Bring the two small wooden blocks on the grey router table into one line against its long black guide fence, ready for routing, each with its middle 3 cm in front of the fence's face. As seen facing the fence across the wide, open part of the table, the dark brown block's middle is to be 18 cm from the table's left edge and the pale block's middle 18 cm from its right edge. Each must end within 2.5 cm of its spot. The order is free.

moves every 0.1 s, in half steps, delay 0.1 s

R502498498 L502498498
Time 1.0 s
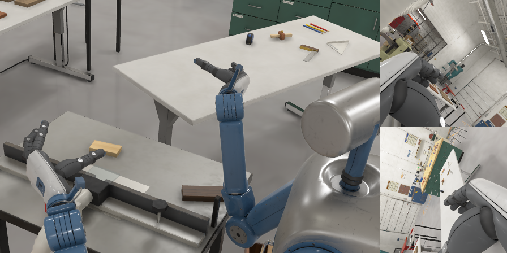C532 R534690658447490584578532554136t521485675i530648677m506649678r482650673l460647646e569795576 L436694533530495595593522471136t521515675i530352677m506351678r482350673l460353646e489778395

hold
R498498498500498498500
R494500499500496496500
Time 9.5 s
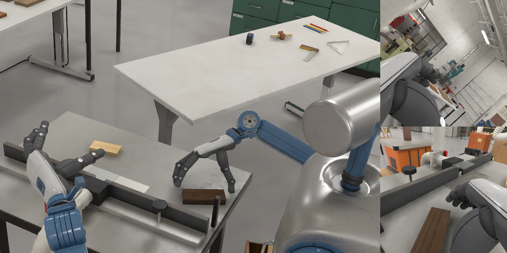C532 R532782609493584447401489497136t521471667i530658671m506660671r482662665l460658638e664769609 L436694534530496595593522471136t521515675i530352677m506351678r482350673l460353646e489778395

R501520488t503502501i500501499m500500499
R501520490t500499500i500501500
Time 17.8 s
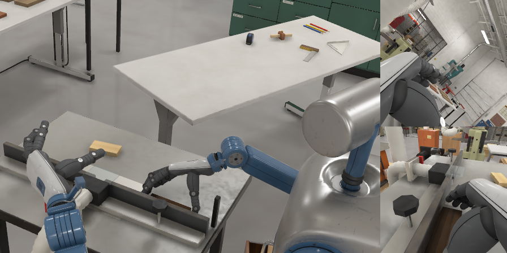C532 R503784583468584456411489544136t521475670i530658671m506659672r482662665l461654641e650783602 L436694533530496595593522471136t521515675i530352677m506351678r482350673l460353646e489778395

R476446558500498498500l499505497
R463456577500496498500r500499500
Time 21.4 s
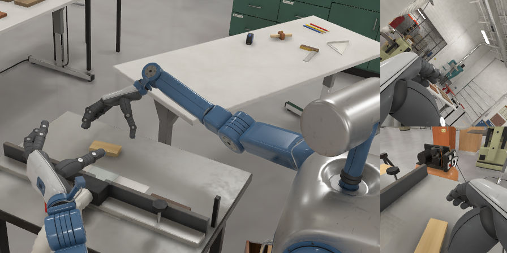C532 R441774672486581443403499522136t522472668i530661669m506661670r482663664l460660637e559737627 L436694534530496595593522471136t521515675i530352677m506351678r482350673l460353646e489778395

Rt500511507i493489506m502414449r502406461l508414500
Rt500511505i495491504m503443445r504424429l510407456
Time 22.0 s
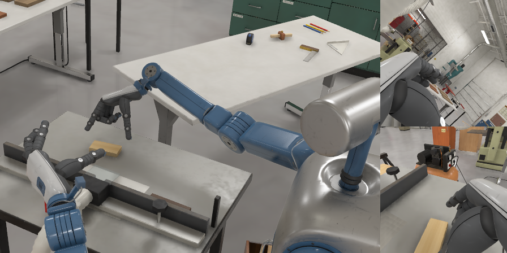C532 R441774672486581443403499522100t521484675i521648676m509563612r485556601l469555593e559737627 L436694534530496595593522471136t521515675i530352677m506351678r482350673l460353646e489778395

R503502492t500505501i500497501
R503510488t500505501i500496501
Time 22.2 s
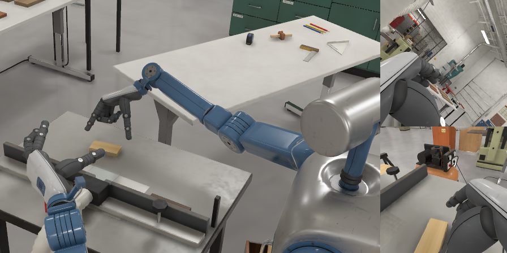C532 R441774672486581443403499522099t521485675i521648676m509562606r486557598l470555588e559737627 L436694534530496595593522471136t521515675i530352677m506351678r482350673l460353646e489778395

R501520486t500504501r500500499
R502522484i500497501
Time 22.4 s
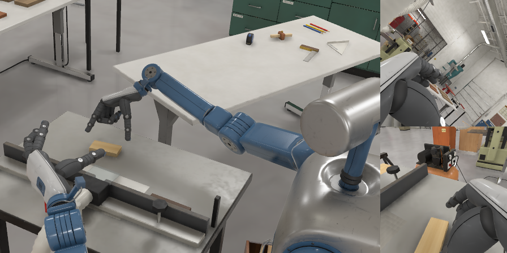C532 R442775672486581443403499522094t521489676i521645677m509562606r486557594l470555585e560738627 L436694534530496595593522471136t521515675i530352677m506351678r482350673l460353646e489778395

R500526484
R500526484
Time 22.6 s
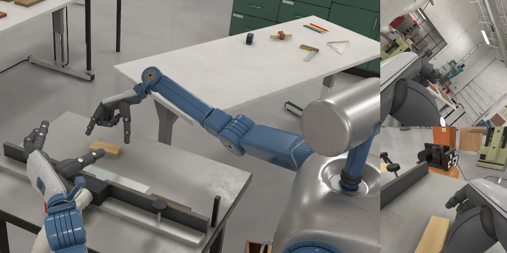C532 R441778670486581443403499522091t521490677i521644678m509562606r486557594l470555585e560740627 L436694534530496595593522471136t521515675i530352677m506351678r482350673l460353646e489778395

R500524484
R502524484
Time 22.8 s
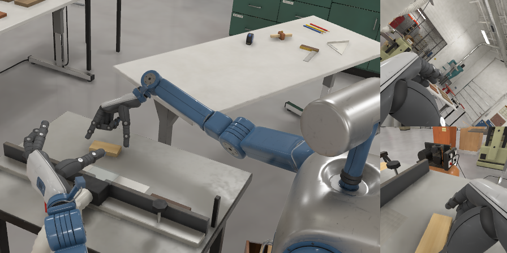C532 R441781669486581443403499522090t521490677i521642678m509562606r486557594l470555585e560742626 L436694534530496595593522471136t521515675i530352677m506351678r482350673l460353646e489778395

R501522486500502500500
R501518486
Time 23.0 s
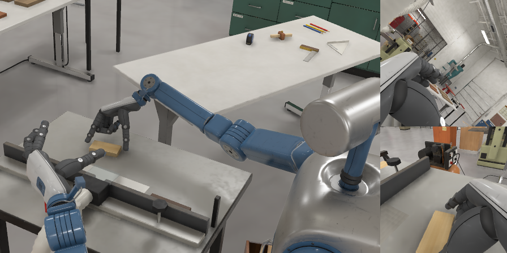C532 R441784668486581443403499522090t521490677i521642678m509562606r486557594l470555585e561744625 L436694534530496595593522471136t521515675i530352677m506351678r482350673l460353646e489778395

R501512488
R501506492
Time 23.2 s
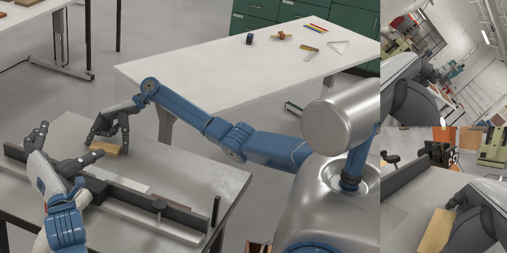C532 R441786667486581443403499523090t521490677i521642678m509562606r486557594l470555585e562746625 L436694534530496595593522471136t521515675i530352677m506351678r482350673l460353646e489778395

R501504494
Rt499501500
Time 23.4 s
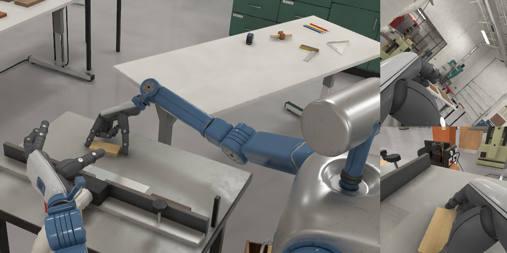C532 R441787666486581443403499523091t522490677i522642678m509562606r486557594l470555585e562746624 L436694534530496595593522471136t521515675i530352677m506351678r482350673l460353646e489778395

hold
Rt498502500
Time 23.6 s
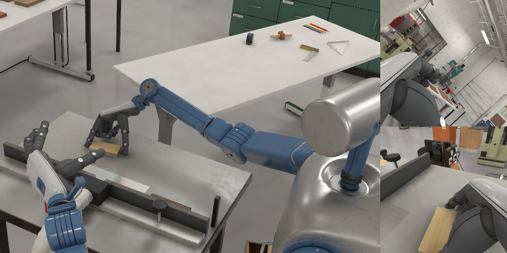C532 R441788666486581443403500523091t523489676i522642678m509562606r486557594l470555585e561746624 L436694534530496595593522471136t521515675i530352677m506351678r482350673l460353646e489778395

hold
R503496494t498503501
R503488494t497503501
